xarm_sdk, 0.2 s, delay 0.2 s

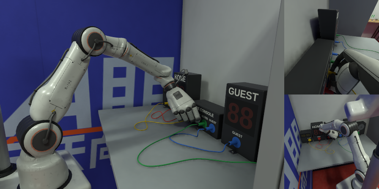R 720 -113 34, 48 -13 -87, -44 -89 -11, 0, tips 19 53 153, 26 80 158, 9 64 89, -15 61 80, -32 59 72. Base. Camera -2 -652 363, 58 79 -22, 80 -59 0
arm.set_servo_cartesian([720.2, -112.8, 33.5, -172.5, -28.9, -30.1])
arm.set_gripper_position(0)
arm.move_thumb(19.1, 53.1, 153.0)
arm.move_index(26.3, 79.5, 157.5)
arm.move_middle(9.4, 63.6, 88.9)
arm.move_ring(-14.7, 60.7, 79.6)
arm.move_little(-31.6, 59.1, 72.1)
base.move(0.0, 0.0, 0.0)

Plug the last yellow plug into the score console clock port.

arm.set_servo_cartesian([717.0, -112.1, 33.3, -172.7, -28.8, -29.8])
arm.move_thumb(25.7, 70.1, 144.1)
arm.move_index(29.8, 60.4, 145.1)
arm.move_middle(9.3, 63.7, 89.6)
arm.move_ring(-15.0, 61.0, 79.3)
arm.move_little(-30.5, 59.1, 72.9)
base.move(0.3, -0.1, 0.0)
